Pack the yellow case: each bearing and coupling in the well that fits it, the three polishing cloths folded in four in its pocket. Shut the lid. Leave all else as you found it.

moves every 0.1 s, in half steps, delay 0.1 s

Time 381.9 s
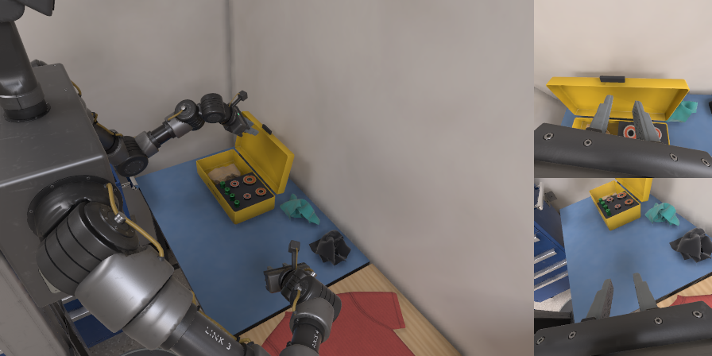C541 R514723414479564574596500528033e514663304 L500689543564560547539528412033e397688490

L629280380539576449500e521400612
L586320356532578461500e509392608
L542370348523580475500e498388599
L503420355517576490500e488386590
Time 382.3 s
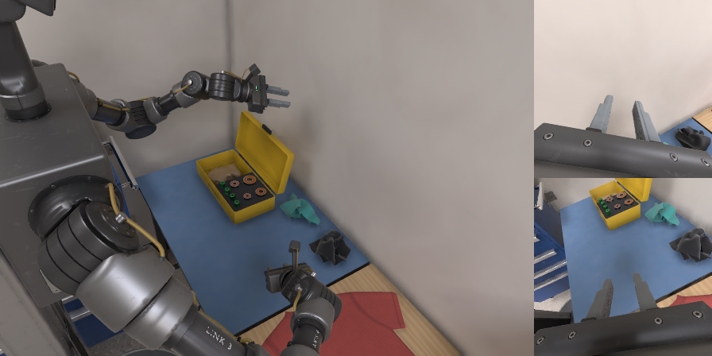C541 R514724413479564574596500528033e514663304 L524647515596524511498548412033e402663517

L472458370512572503500e478386579
L446494394506564514500e469394566
L429514418502556523500e466400555
L418528442498546529500e462408546
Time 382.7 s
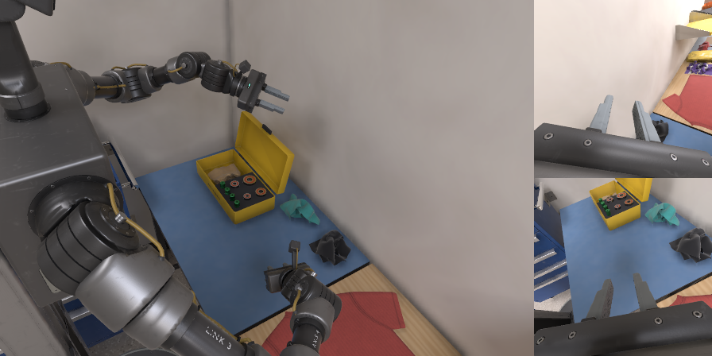C541 R514723414479564574596500528033e514663304 L517643494592530474462552423033e399646528

L414532460495538532500e463420535
L418532475493530531500e466434526
L425526486493522527500e466446520
L438520493494516523500e469458514
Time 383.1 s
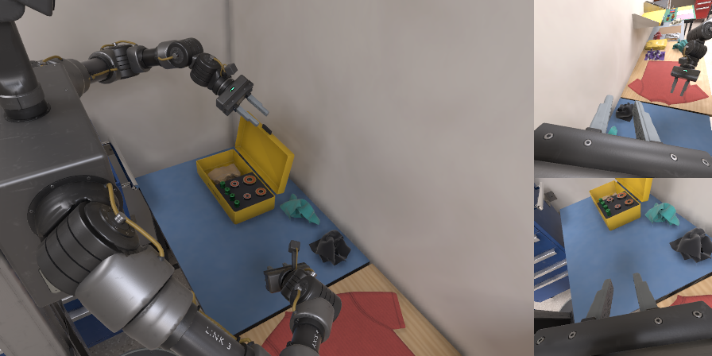C541 R514723414479564574596500528033e514663304 L500650487575547453435539435033e391631536

L454512495495510517500e481468509
L471508498497506512500
L488504499
hold
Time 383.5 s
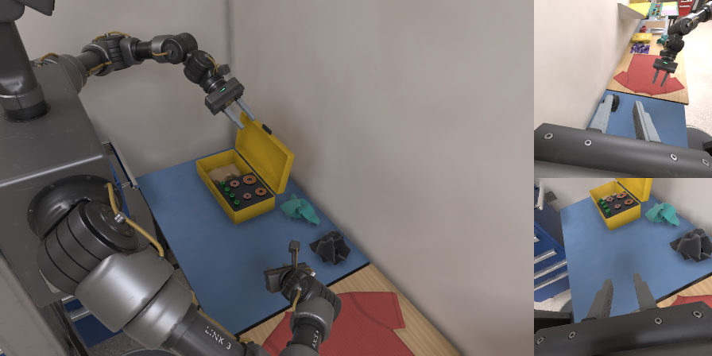C541 R514723414479564574596500528033e514663304 L492653486566553447427529438033e386624538

hold
hold
R511488522494506500500
R523478544487512501500
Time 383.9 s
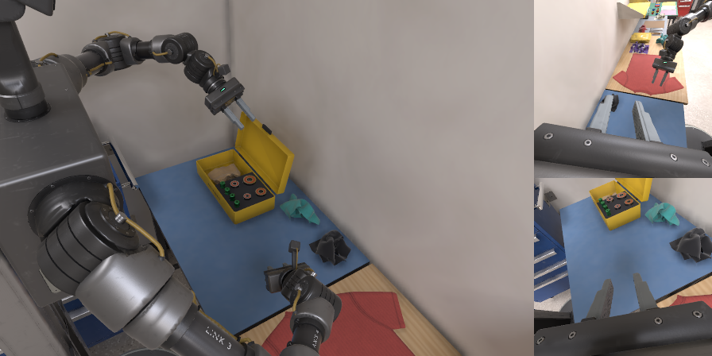C541 R515723415480565573596501526033e515663305 L492652486566553447427529438033e386624538

R534468563484516500500
R539466569480518499500
R541460576479520500500
R542460574479520500500
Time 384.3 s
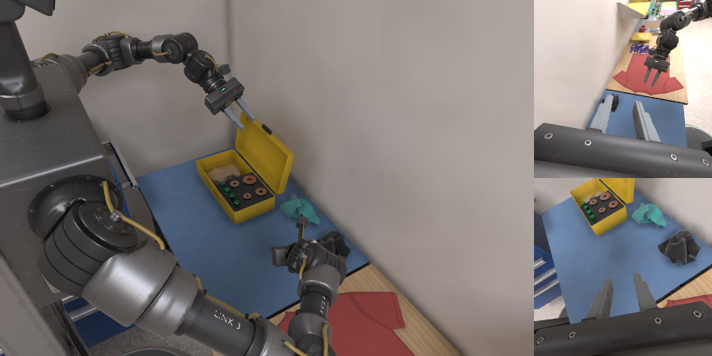C541 R522717427487573567599503516033e519661316 L492653486566553447427529438033e386624538

R540462571479520500500e535460607
R540460571478520498500
R540462573478520498500
R540460573479522500500
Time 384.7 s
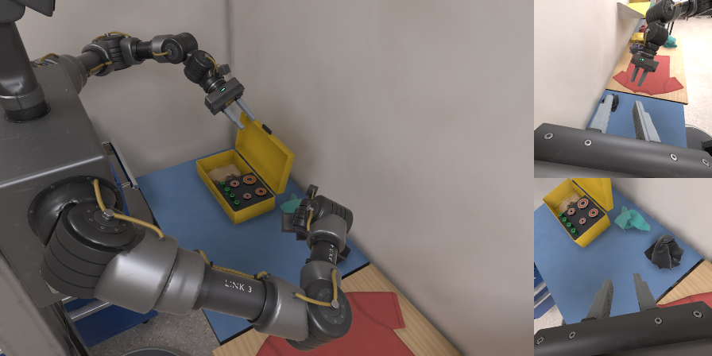C541 R530709441496582557600504501033e526654338 L492652486566553447427529438033e386624538

R539462571479522500500
R538460573479520500500
R539460571480520499500
R537460568480520499500
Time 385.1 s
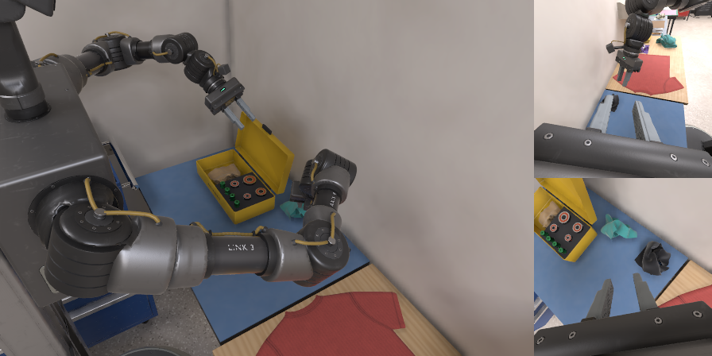C541 R538701456503589545599504486033e527643362 L492652486566553447427529438033e386624538

R533466559482518499500 L498500499
R527470551484514500500
R522478539488512499500
R517482530490508499500
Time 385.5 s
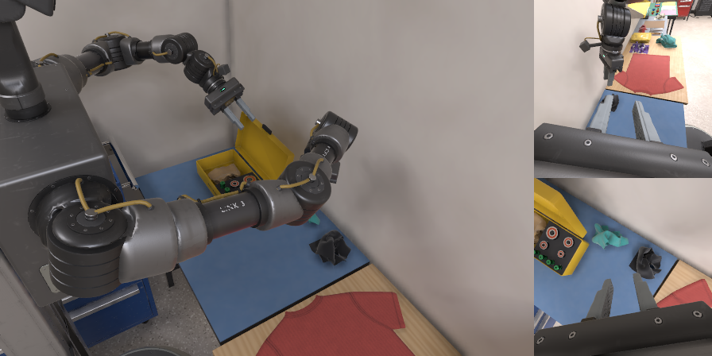C541 R544695468507594533597501474033e520628387 L492653486566553447427529438033e386624538

R510490515
R504494507499502498500
R502500499501502498500
R502500499
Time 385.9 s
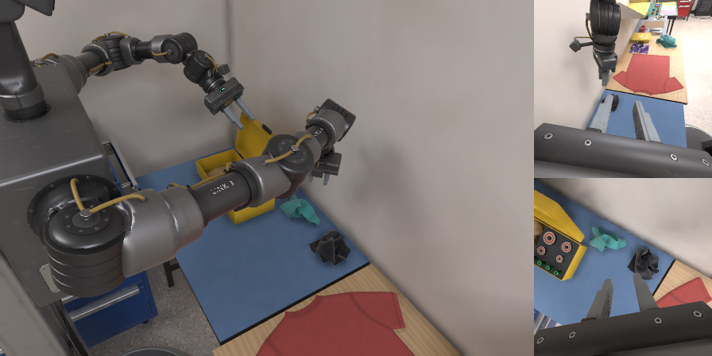C541 R546693472509595529596500471033e513621398 L492653486566553447427529438033e386624538

hold
hold
R498502499 L499502502
R498508499e501508498 L500508500e502504501
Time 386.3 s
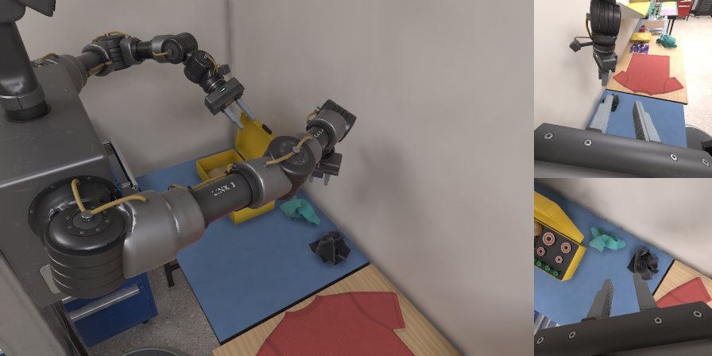C541 R546693471509595530596500471033e513621397 L492653486566553447427529438033e386624538

R500518500e500516500 L501518498e502516501
R501530498e499528502 L501528498e502528501
R502538499e500538500 L500538500e500538500
R500546500e500544500 L500546500e500544500
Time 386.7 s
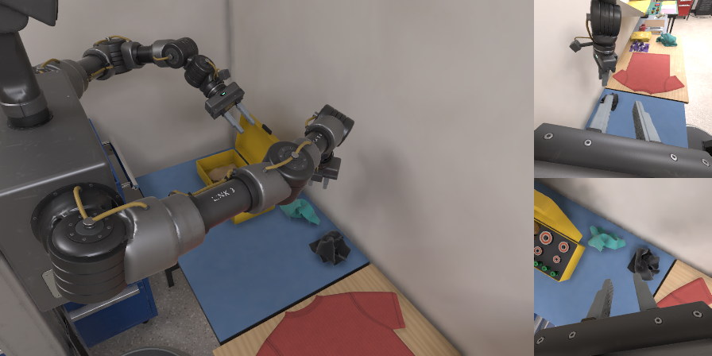C541 R546698471509595530596500471033e513626397 L492658486566553447427529438033e386629538

R500556500e498550501 L498556499e500550500
R500554500e498550501 L500554500e500550500
R500548500e498548501 L500548500e500546500
R500542500e500544500 L500542500e502544501
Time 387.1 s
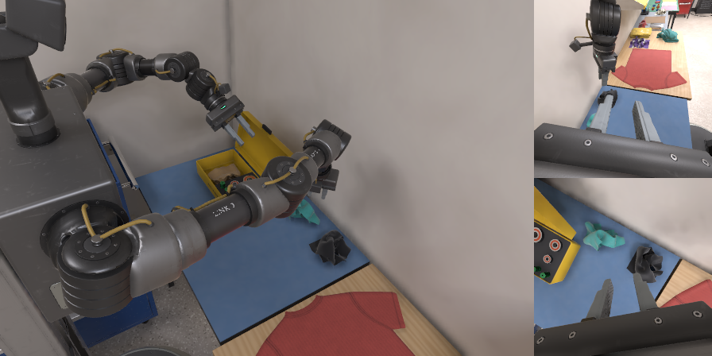C541 R546708471509595529596500471033e513634398 L492668486566553447427529438033e386637538

R500544500e500546500 L500542500e502546501
R500548500e500548500 L500548500e502548501
R498550499e500550500 L500548500e502548501
R500548500e500548500 L500548500e502548501
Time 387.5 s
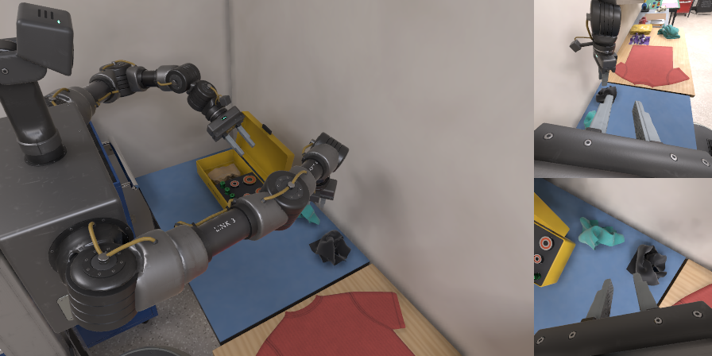C541 R546719471509595530596500471033e512646398 L492679486566553447427529438033e386649538

R500546500e500548500 L500546500e502548501
R500546500e500548500 L499548498e502548501
R500546500e500548500 L499546498e502548501
R501548498e501548498 L500546500e502548501
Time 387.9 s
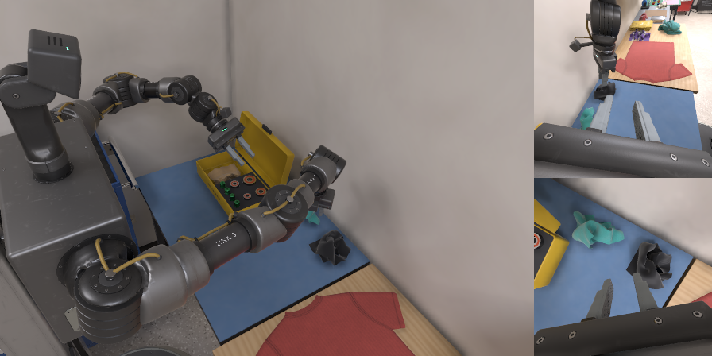C541 R546729472509595530596500471033e512656398 L492688486566553447427529438033e386659538

R501548498e501548498 L500546500e502548501
R500544500e501546498 L500546500e502546501
R500546500e500546500 L500548500e502546501
R500546500e500546500 L500546500e502546501
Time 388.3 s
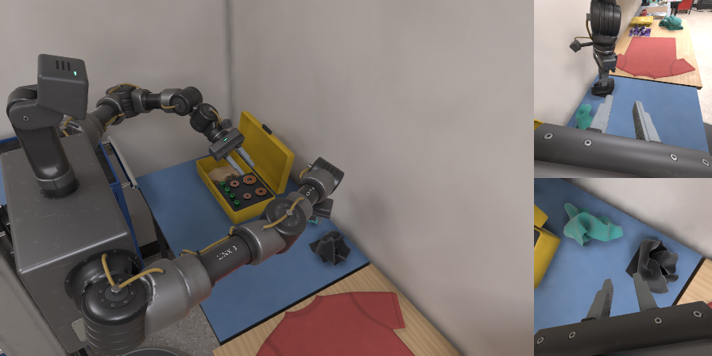C541 R546738471509595530596500471033e513666398 L492698486566553447427529438033e386669538

R500548500e500548500 L500548500e502548501
R500548500e500548500 L499548498e502548501
R500548500e500550500 L500550500e502550501
R500544500e501548498 L500544500e502548501
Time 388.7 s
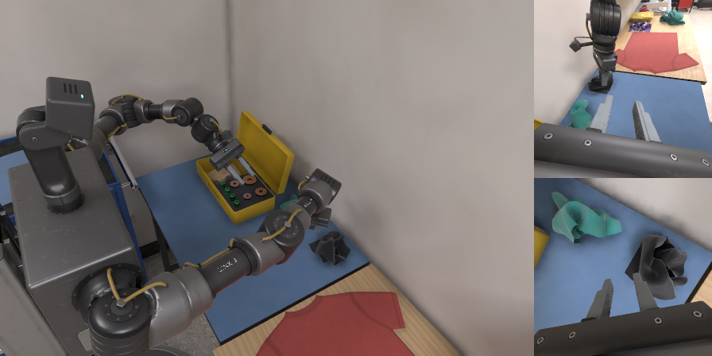C541 R546747472509595530596500471033e512673398 L492707486566553447427529438033e386676538

R498540499e502544499 L500538500e502544501
R501530498e502536499 L499528498e502536501
R501520498e502524499 L498520499e504524499
L500510500
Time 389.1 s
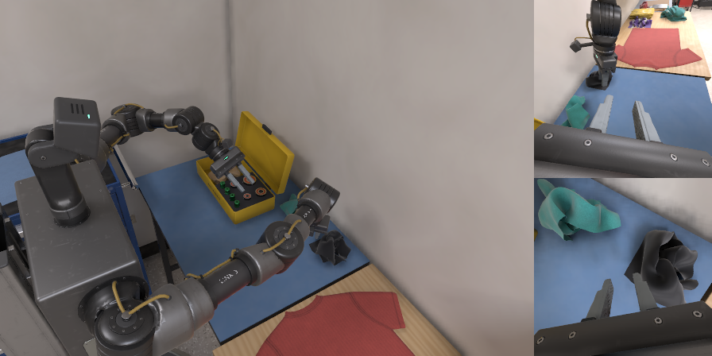C541 R546755472509595530596500471033e513682397 L492714486566553447427529438033e386685538

hold
hold
hold
hold
R503514503
